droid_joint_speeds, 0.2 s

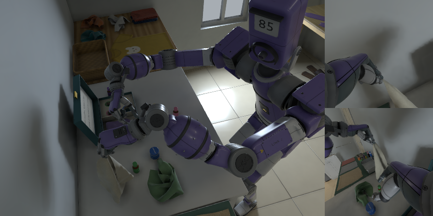R joints 93 52 -45 71 117 -76 -1, 576 -221 212, -34 66 -67, 89 46 0, 22, tips 15 21 125, 15 73 126, 7 43 74, -10 40 66. L joints 106 2 -45 69 19 -69 34, 737 -49 308, 44 -10 -89, -87 19 -46, 0, tips 12 -44 125, 20 -50 126, 6 -45 63, -10 -43 56. Torso joints 370. Base. Camera 767 440 971, -32 -62 -72, -86 50 -5

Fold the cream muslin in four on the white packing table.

[0.00, 0.00, 0.00, 0.00, 0.00, 0.00, 0.00, 0.77, 0.000, 0.000, 0.000, 0.000, 0.000, 0.000, 0.000, 0.000, 0.000, 0.000, 0.000, 0.000, 0.00, 0.00, 0.00, 0.00, 0.00, 0.00, 0.00, 1.00, 0.000, 0.000, 0.000, 0.000, 0.000, 0.000, 0.000, 0.000, 0.000, 0.000, 0.000, 0.000, 0.000, 0.000, 0.000, 0.00]
